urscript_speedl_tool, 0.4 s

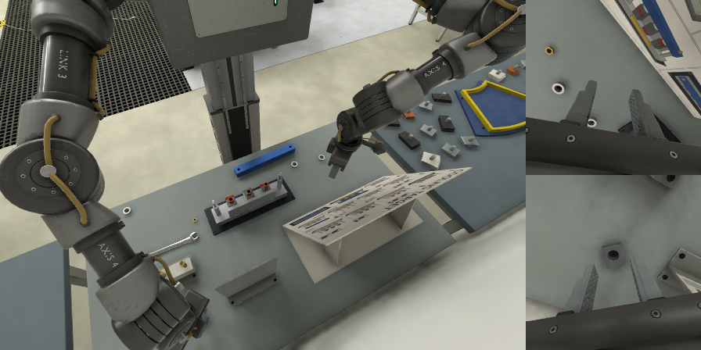R -174 691 5, 0 100 0, 44 0 90, 42. L 225 629 417, 0 100 0, -50 0 -87, 42. Base. Camera 741, -1 85 53, 100 1 0

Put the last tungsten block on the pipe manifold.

speedl(in_tool([-0.002, 0.002, 0.074, -0.01, 0.00, 0.00]), a=5) # right
rq_move(157) # right
speedl(in_tool([0.000, 0.000, 0.000, 0.00, 0.00, 0.00]), a=5) # left
rq_move(157) # left
set_base([0.000, 0.000, 0.000])
